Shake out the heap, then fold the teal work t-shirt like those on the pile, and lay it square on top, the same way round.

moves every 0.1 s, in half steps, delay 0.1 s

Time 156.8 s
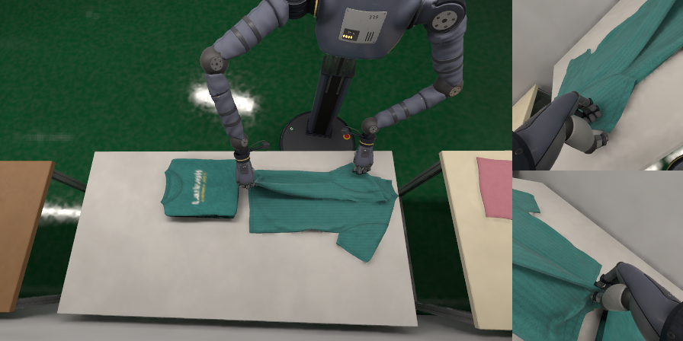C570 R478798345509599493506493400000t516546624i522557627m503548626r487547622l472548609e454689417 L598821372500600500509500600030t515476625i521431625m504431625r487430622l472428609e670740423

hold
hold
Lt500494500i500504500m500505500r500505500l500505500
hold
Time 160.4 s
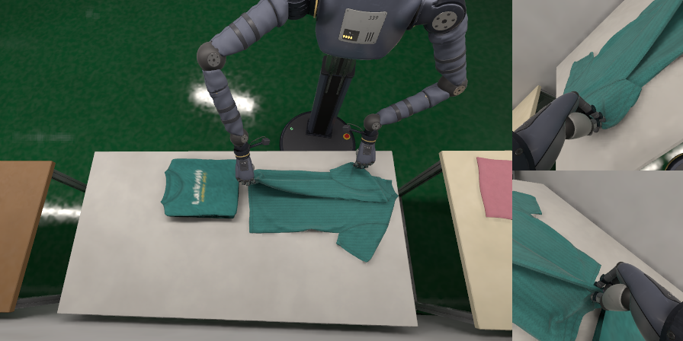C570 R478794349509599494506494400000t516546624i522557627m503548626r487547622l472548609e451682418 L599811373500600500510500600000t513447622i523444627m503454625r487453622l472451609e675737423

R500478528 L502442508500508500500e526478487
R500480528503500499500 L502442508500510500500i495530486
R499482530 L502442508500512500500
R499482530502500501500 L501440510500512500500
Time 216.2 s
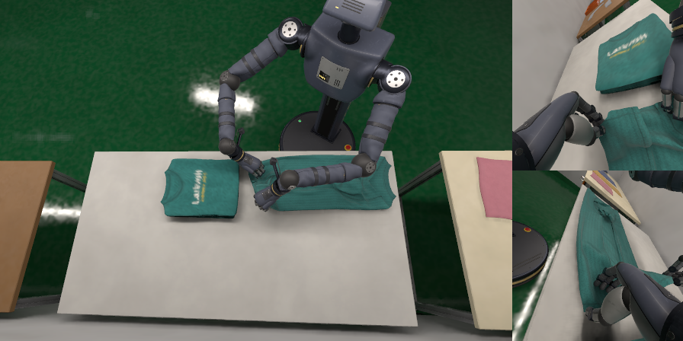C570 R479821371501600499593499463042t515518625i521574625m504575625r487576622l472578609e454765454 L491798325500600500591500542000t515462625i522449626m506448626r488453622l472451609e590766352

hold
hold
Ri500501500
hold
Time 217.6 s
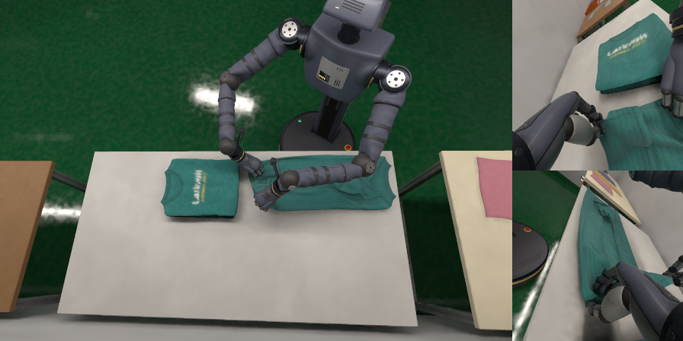C570 R479821371500600500593500463023t515529624i521566625m504566625r487566622l472567609e454765454 L491799325500600500591500542000t515462625i522449626m506448626r488453622l472451609e590766352

R497506501t500504500i500495500m500495500r500495500l500495500
Rt500505500i500494500m500495500r500495500l500495500
Rt500505500i500494500m500495500r500495500l500495500
Rt500505500i500494500m500495500r500495500l500495500
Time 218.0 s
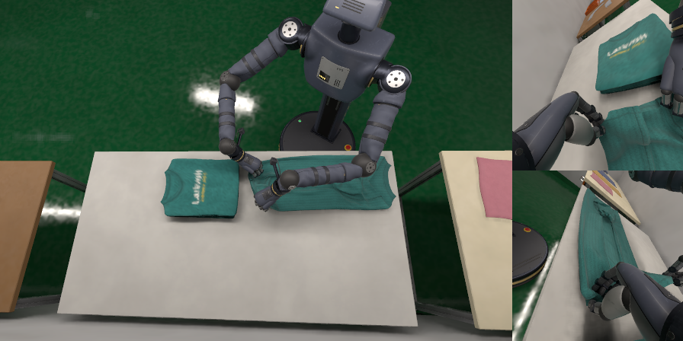C570 R479821371500600500593499463012t515533625i521560626m504560625r487559622l472561609e454765454 L491798325500600500591500542000t515462625i522449626m506448626r488453622l472451609e590766352

Rt500506500i500493500m500495500r500495500l500495500
Rt500506499i500493499m500495500r500495500l500495500
Rt500506499i500492499m500495500r500494500l501495500
R499504502t501507500i500492499m500495500r500494500l501495500
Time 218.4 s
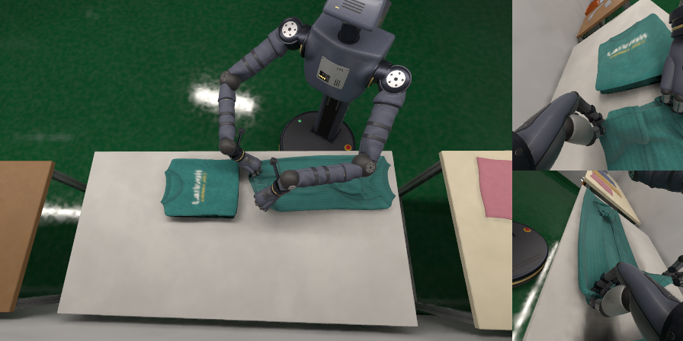C570 R479821371500600500593499463004t514536625i521556626m504555626r487554622l472555609e454765454 L491799325500600500591500542000t515462625i522449626m506448626r488453622l472451609e590766352

Ri500498499m500494500r500494500l500495500
R496506503t501502499i500499499m500494500r500495499l500495500
Ri500500499m500493499
Rt501514496i499492497m501497498
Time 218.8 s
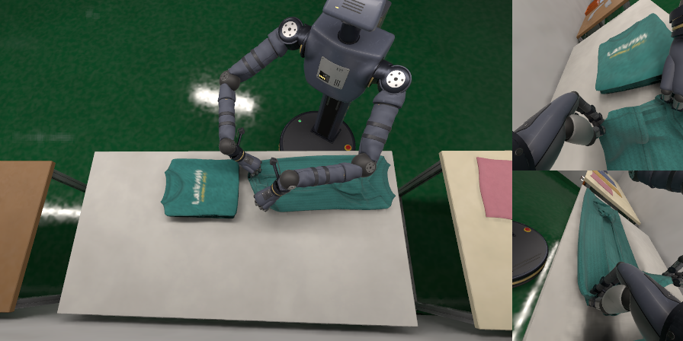C570 R479821371500600499593500463002t515533626i521551626m503550626r487548621l472549609e453765454 L491798325500600500591500542000t515462625i522449626m506448626r488453622l472451609e590766352

Rt502525493i499488496m501496497
Rt504534487i498485493m501494495
R499506502t504534486i498484493
Rt503533486m500491496
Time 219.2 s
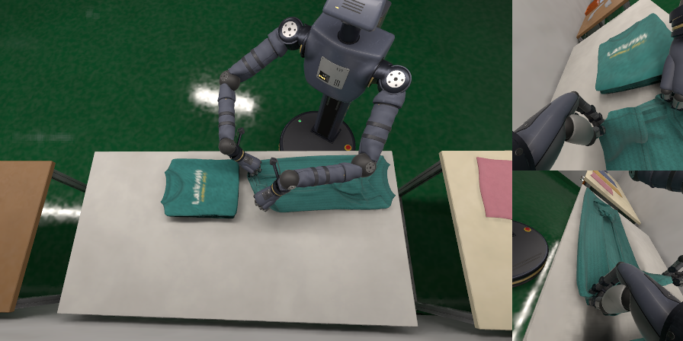C570 R479821371500600500593500462000t515536626i526548625m504553626r487548622l473549609e453765454 L491799325500600500591500542000t515462625i522449626m506448626r488453622l472451609e590766352

Ri493487494
Ri495486494m501491496
Ri495485493
Ri498483493
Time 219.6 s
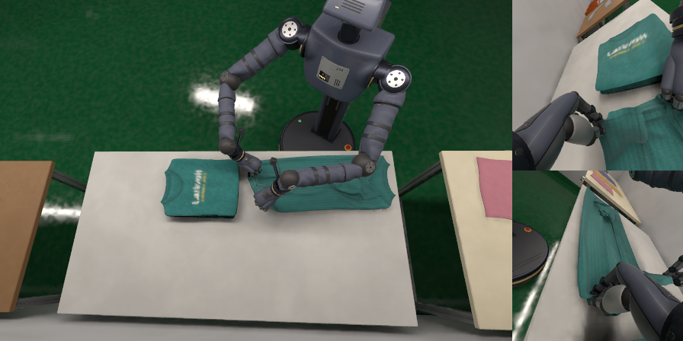C570 R479821371500600500593500463000t512537626i520550626m504552626r487548622l473549609e453765454 L491798325500600500591500542000t515462625i522449626m506448626r488453622l472451609e590766352

hold
Rt504533486i496485493
hold
hold
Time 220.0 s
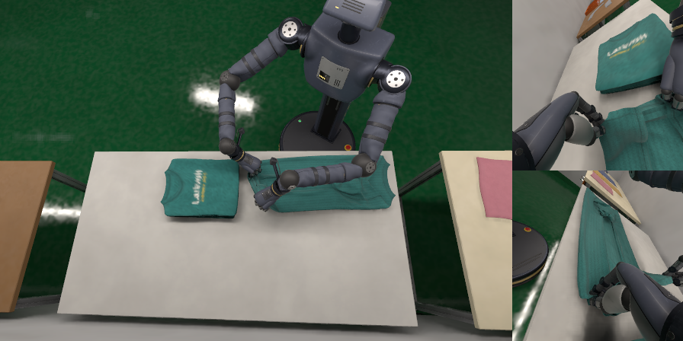C570 R479821371500600500593500462000t513538626i521550626m504552626r487548622l473549609e453765454 L491798325500600500591500542000t515462625i522449626m506448626r488453622l472451609e590766352

Ri499483493
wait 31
R503496504
R507484508502502501500
R509470512 L501498498
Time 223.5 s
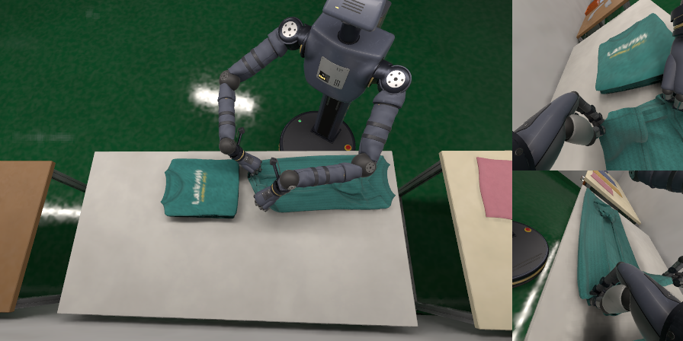C570 R479819372500600500592500462000t513537626i521550626m504552626r487548622l473549609e453764455 L491799325500600500591500542000t515462625i522449626m506448626r488453622l472451609e590766352

R513458514500504500500
R517454514 L503496499
R520454514500504500500 L503494499
R521456512500504500500 L503494499
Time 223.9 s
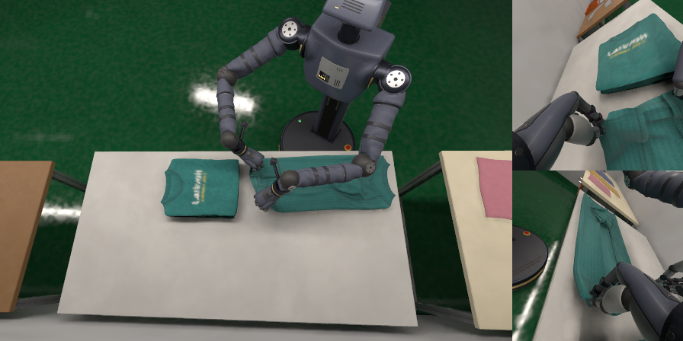C570 R483810375499600500591501460000t513537626i521550626m504552626r487548622l473549609e450761459 L491798325500600500591500542000t515462625i522449626m506448626r488453622l472451609e590766352

R522458510501504498500 L505492498
R524460511501504498500 L510490499
R528460511500504500500 L512486500
R532462509500504500500e492480502 L513484501
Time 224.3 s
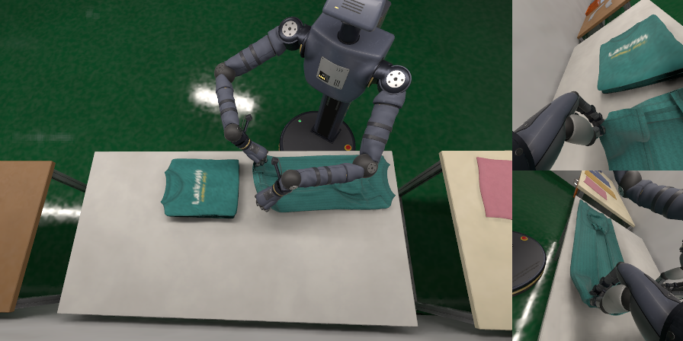C570 R489800377500600500590500456000t513537626i521550626m504552626r487548622l473549609e448758461 L493795325500600500591500542000t515462625i522449626m506448626r488453622l472451609e591765351

R533462507500504500500 L516482500
R533462507501504498500 L517480498
R533464507501504498500 L519478499
R528472507500504500500 L516482500
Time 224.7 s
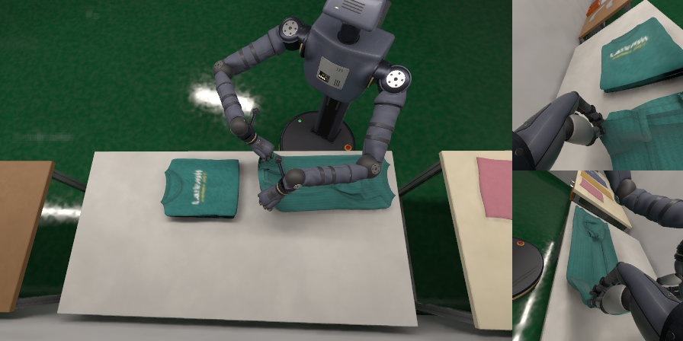C570 R495793378500600500589500454000t513537626i521550626m504552626r487548622l473549609e447755460 L497791324500600500591500542000t515462625i522449626m506448626r488453622l472451609e595764349

R523480504 L512486500
R512490502 L507492499
hold
hold
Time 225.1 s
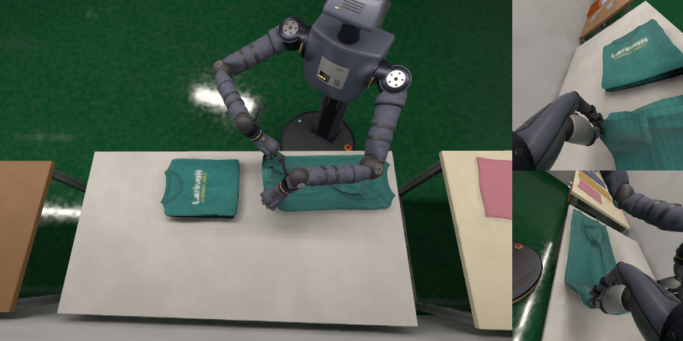C570 R499790379500600500588500453000t513537626i521550626m504552626r487548622l473549609e447754460 L498789324500600500591500542000t515462625i522449626m506448626r488453622l472451609e596764349

hold
hold
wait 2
R510490503 L508490498
R519480506 L520480497
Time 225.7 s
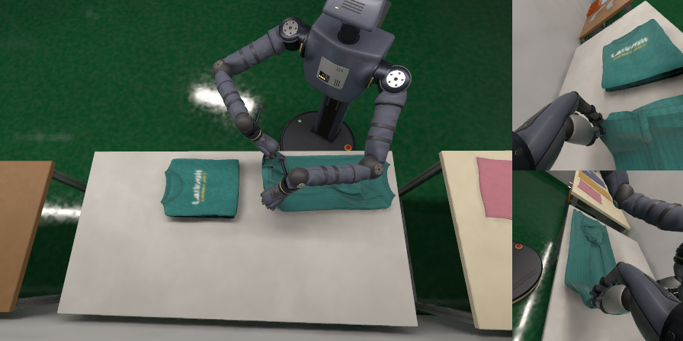C570 R500789379500600500588500453000t513537626i521550626m504552626r487548622l473549609e447754460 L499788324500600500591500542000t515462625i522449626m506448626r488453622l472451609e596764349

R532468509 L534470496
R542460510 L543464497
R547456510 L546460496
R548458509 L546460496498498499500
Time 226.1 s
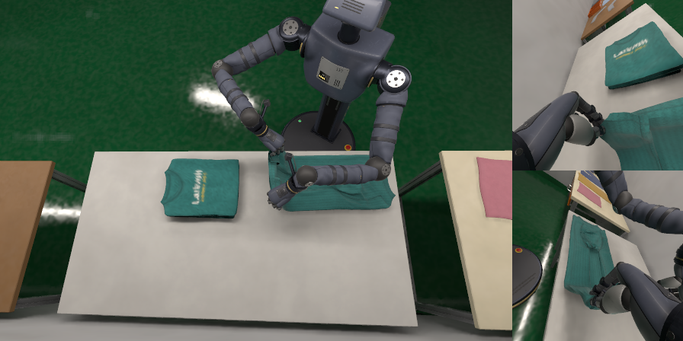C570 R509781382500600500588500453000t513537626i521550626m504552626r487548622l473549609e447751457 L509780323500600500591500542000t515462625i522449626m506448626r488453622l472451609e603762346

R548460509 L547462494
R548462509 L549462495
R549464507 L549464495
R550464505 L549464495
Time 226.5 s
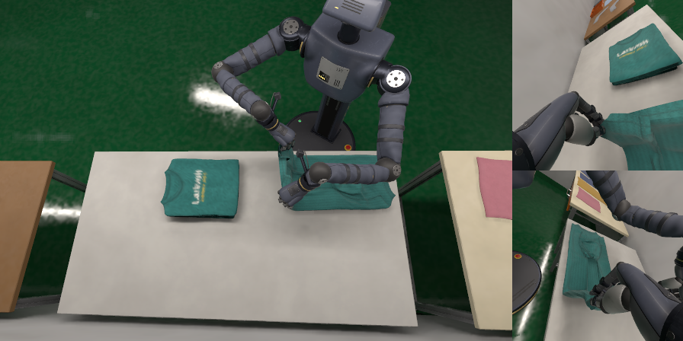C570 R519772383500600500588500453000t513538626i521550626m504552626r487548622l473549609e449748451 L519772322500600499591500543000t515462624i522449626m506448626r488453622l472451609e611759345

R551464503 L550464496
R551466503 L551466499
R552468502e515474465 L554468498
R554468503 L554468498
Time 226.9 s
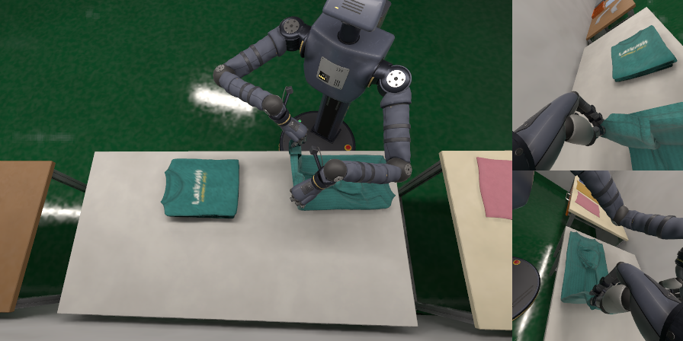C570 R529766383500600500588500453000t513538626i521550626m504552626r487548622l473549609e452743444 L529766322500600499591500543000t515462624i522449626m506448626r488453622l472451609e620757344

R555468501 L554470498
R555470501 L554470498
R556472499501502498500 L556470499
R556472499 L555472501
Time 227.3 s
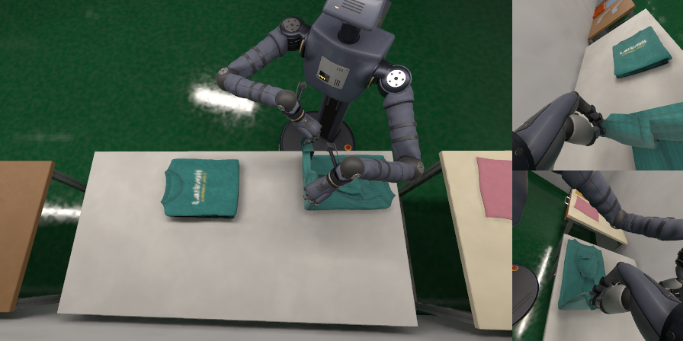C570 R541759383500600500588500453000t513538626i521550626m504552626r487548622l473549609e457738435 L541759322500600499591500543000t515462624i522449626m506448626r488453622l472451609e629754344

R545478498500500500500 L545478502
R531484499 L531484502
R516492500 L516492500
hold
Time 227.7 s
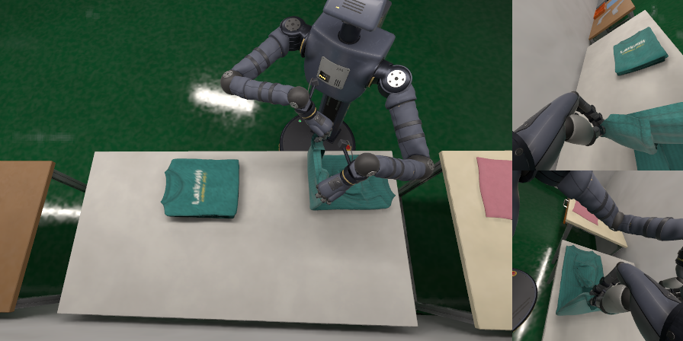C570 R549756383500600500588500453000t513538626i521550626m504552626r487548622l473549609e462735429 L548756322500600499591500543000t515462624i522449626m506448626r488453622l472451609e635752345

hold
hold
hold
hold
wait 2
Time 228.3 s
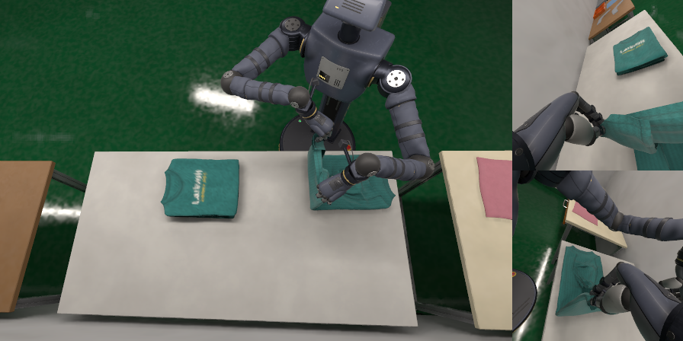C570 R549756383500600500588500453000t513538626i521550626m504552626r487548622l473549609e462735429 L548756322500600500591500542000t515462624i522449626m506448626r488453622l472451609e635752345

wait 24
R499500502 L497500501 B500500501
R497500501 L497500501500502500500 B500500503
R496500503500502500500 L496498500 B500500505
R496500503 L495498502 B500500507
R496498503500502500500 L492500502500502500500 B500500508
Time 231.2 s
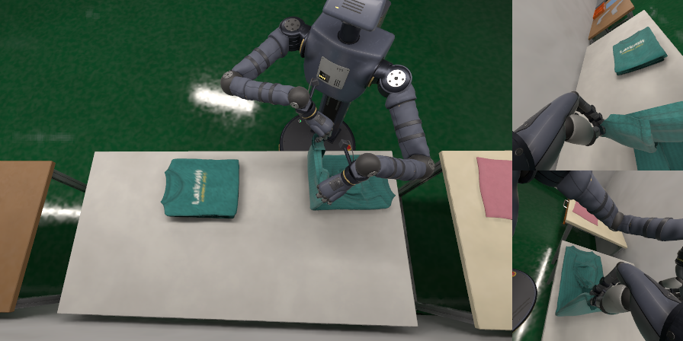C570 R549756383500600500588500453000t513538626i521550626m504552626r487548622l473549609e462735428 L549756322500600500590500543000t515462624i522449626m506448626r488453622l472451609e636752345

R494498503500502500500 L487500502 B500500510
R491500504500504500500 L482500504500502500500 B500500512
R488500505500504500500 L479500504500504500500 B500500513
R485500506500504500500 L476500505500506500500 B500500515
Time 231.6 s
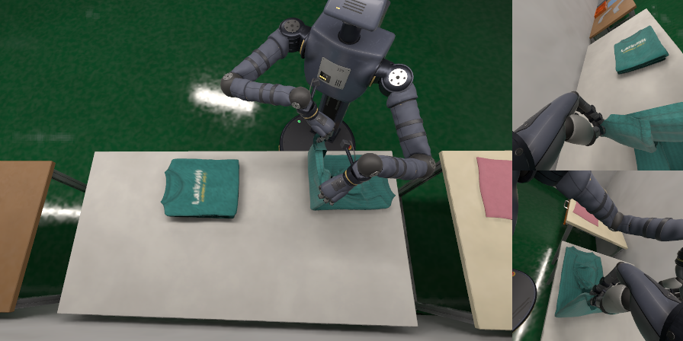C570 R550756382500600500589500454000t513538626i521550626m504552626r487548622l473549609e462735426 L551756322500600500590500544000t515462624i522449626m506448626r488453622l472451609e636752346

R484500507500506500500 L474500506500506500500 B500500516
R482500508500506500500 L471498507500506500500 B500500518
R482500508502506501500 L468498507500506500500 B500500519
R480500507502508501500 L466500508500506500500 B500500520
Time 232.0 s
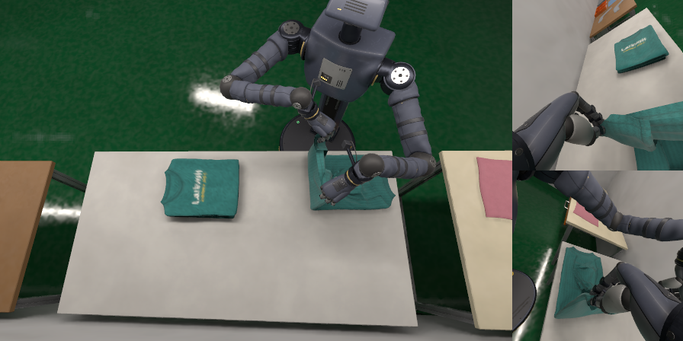C570 R551756382500600500589500455000t513538626i521550626m504552626r487548622l473549609e461735423 L552756322500600500590500544000t515462624i522449626m506448626r488453622l472451609e637752348

R479498509500508500500 L461500508500508500500 B500500520
R476500510500508500500 L459500507499508502500 B500500521
R474500510500508500500 L457498510499508502500 B500500523
R474500510500508500500 L457500510500508500500 B500500524
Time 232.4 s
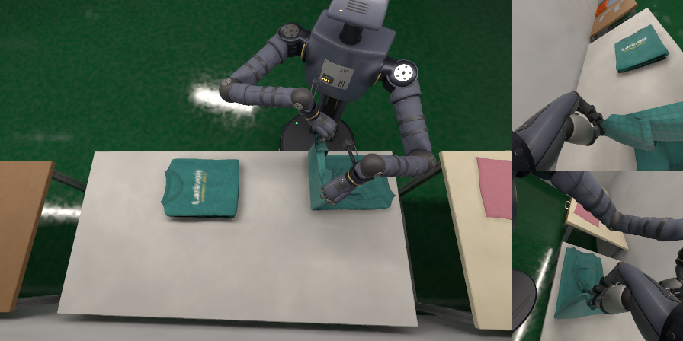C570 R551756382500600500589500455000t513538626i521550626m504552626r487548622l473549609e460735420 L552756321500600500589500545000t515461624i522448626m506448627r488453622l472451609e637752350

R475500509500508500500 L456500509500508500500 B500500524
R474500510500510500500 L454500509500510500500 B500500523
R471500511502510501500 L451498509500510500500e465490492 B500500524
R471500511502510501500e475490527 L450498511499510502500 B500500524
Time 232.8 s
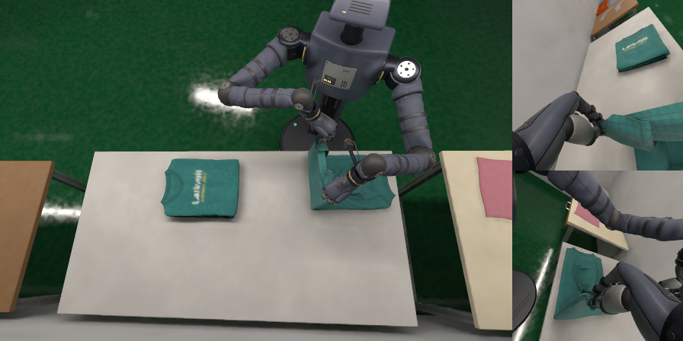C570 R551756382500600500589500455000t513538626i521550626m504552626r487548622l473549609e459736416 L553756321500600500589500545000t515461624i522448626m506448627r488453622l472451609e638751353

R472498509500510500500e475494527 L451498509497510501500 B500500524
R472498509500510500500e478496527 L451500509498510499500 B500500524
R471500511500510500500 L450500511500508500500 B500500524
R471500511500510500500 L450498511499508502500 B500500523
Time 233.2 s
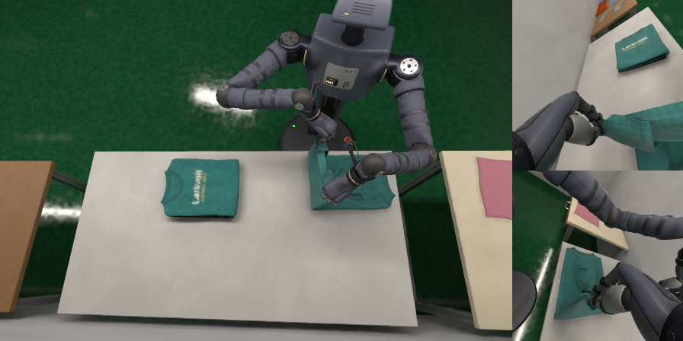C570 R551756382500600500589500455000t513538626i521550626m504552626r487548622l473549609e457735413 L553756321501600500589500545000t515461624i522448626m506448627r488453622l472451609e638749356

R473500512500508500500 L453500510500510500500 B500500522
R474498510500508500500 L453498510500510500500 B500500521
R474500510502510501500 L456500509500508500500 B500500520
R474500510502510501500 L457502508500508500500 B500500519
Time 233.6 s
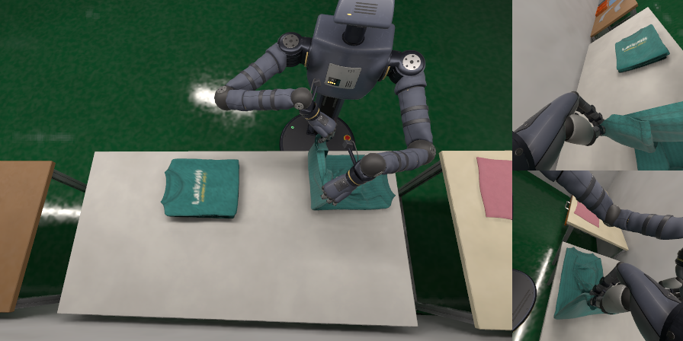C570 R551756382500600500589500455000t513538626i521550626m504552626r487548622l473549609e456735411 L552756322500600500589500545000t515461624i522448626m506448627r488453622l472451609e636748358

R476500510500508500500 L458500509499508502500 B500500518
R477500508500506500500 L460498510499508502500 B500500517
R479500509500506500500 L464498507500508500500 B500500516
R479498509500508500500 L467500506500506500500 B500500514
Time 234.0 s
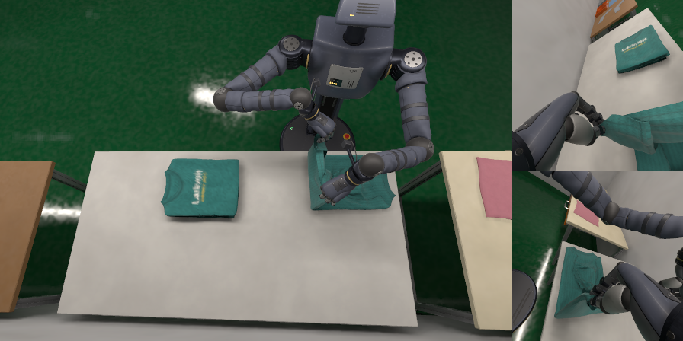C570 R550756382500600500589500455000t513538626i521550626m504552626r487548622l473549609e455735410 L551756322500600500590500544000t515461624i522448626m506448627r488453622l472451609e635747361

R482498508500508500500 L468500507500506500500 B500500513
R484500507500506500500 L471500507500506500500 B500500511
R485500506502504501500 L474500506500506500500 B500500509
R486500504502504501500 L476500505 B500500507
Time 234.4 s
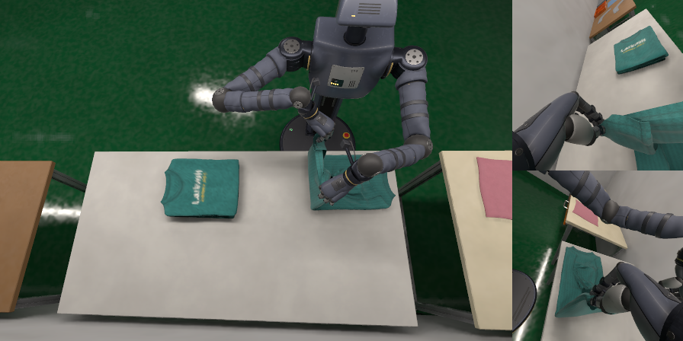C570 R549756383500600501588500453000t513538626i521550626m504552626r487548622l473549609e454735409 L550756322500600500590500543000t515461624i522448626m506448627r488453622l472451609e633746362

R488500505500504500500 L479498504499504502500 B500500506
R491500504 L485498503 B500500504
R494498503500502500500 L489498503500502500500
R494500503 L492500502
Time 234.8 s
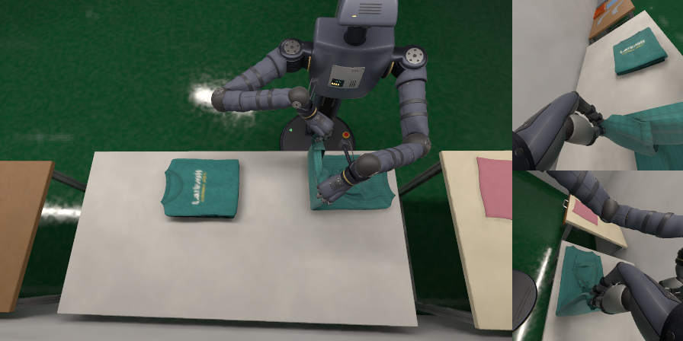C570 R548756383500600501588500453000t513538626i521550626m504552626r487548622l473549609e453735410 L548756322500600500591500542000t515461624i522448626m506448627r488453622l472451609e632746363

R496500503500502500500 L492500502500502500500
R497500501500502500500
hold
hold
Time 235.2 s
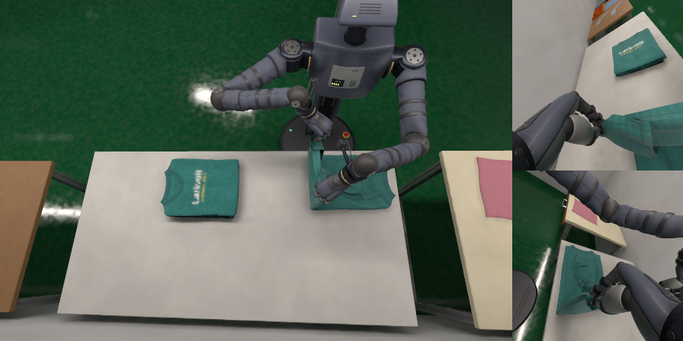C570 R547756383500600500587500452000t513538626i521550626m504552626r487548622l473549609e453735411 L547756323500600500591500541000t515461624i522448626m506448627r488453622l472451609e631746363

hold
hold
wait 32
R513500501 L513500501
R530500501 L531500502
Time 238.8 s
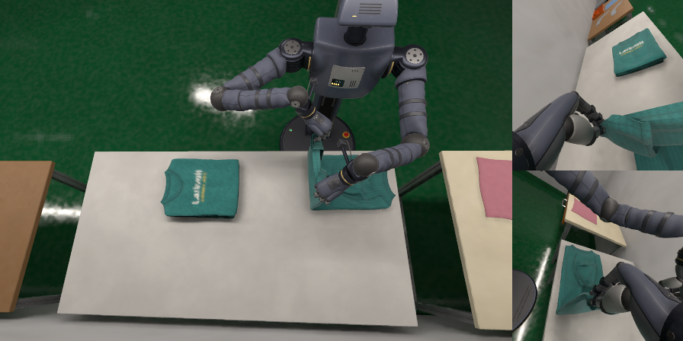C570 R548756383500600500587500451000t513538626i521550626m504552626r487548622l473549609e453735410 L547756323500600500591500541000t515461624i522448626m506448627r488453622l472451609e632746363

R548502500 L551502499
R560504499500498500500 L563506499
R564508501 L564508500
R561510502 L562510500
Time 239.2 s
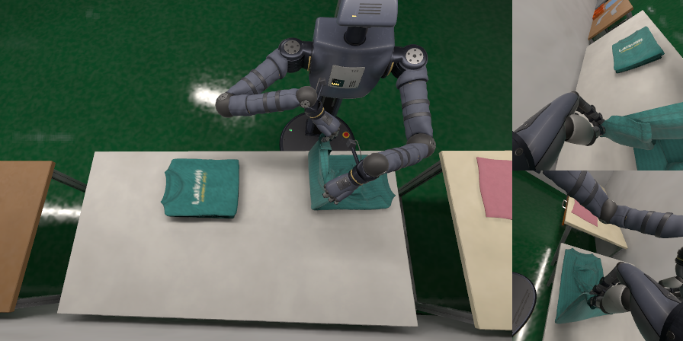C570 R558757383500600501588500452000t513538626i521550626m504552626r487548622l473549609e463734399 L558757323500600500591500542000t515461624i522448626m506448627r488453622l472451609e642749364

R559514501 L559514501500498500500
R557520500 L559520501
R557528500 L558526498
R556534502 L556534499
